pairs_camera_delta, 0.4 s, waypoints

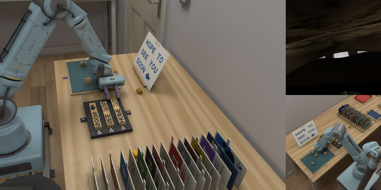R -132 10 1036, 27 86 -44, 95 -15 28, 30. Camera 632, 5 -81 -58

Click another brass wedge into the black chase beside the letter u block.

position x=+17 y=-31 z=-7 rotation rx=+8.7 ry=+9.3 rz=+8.8 grip=+4
